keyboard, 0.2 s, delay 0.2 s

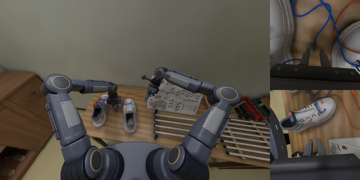R 85 553 402, -35 91 -21, 20 29 93, 13. L -168 699 401, 1 98 -21, 100 0 8, 28. Base. Head 0 49. Camera 1539, 0 75 66, 100 0 0

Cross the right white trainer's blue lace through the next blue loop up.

L> a1 f12 w1 x8
